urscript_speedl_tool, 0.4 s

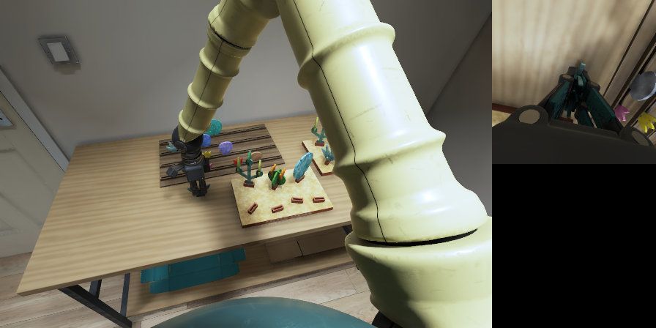R -165 660 530, 0 100 1, -23 -1 97, 5. Base. Camera 701, 0 71 70, 100 0 0

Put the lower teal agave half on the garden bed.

speedl(in_tool([0.000, 0.001, -0.008, 0.00, 0.00, 0.00]), a=5)
rq_move(255)
set_base([0.000, 0.000, 0.000])
